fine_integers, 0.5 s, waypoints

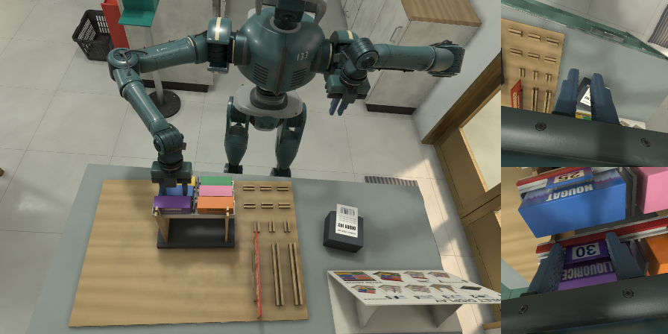R 531 -306 194, 27 2 -96, -6 100 0, 51. L 300 169 385, -1 -1 -100, -8 100 -1, 16. Base. Camera 984 -133 1086, -54 5 -84, -3 100 9
53097,-30603,19448,-909,28635,175,5138,29984,16851,38525,1308,-31333,129,1572,0,0,0

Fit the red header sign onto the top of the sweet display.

53110,-30548,21045,-918,28678,177,5572,29999,16841,38529,1308,-31331,127,1572,-1,-1,0
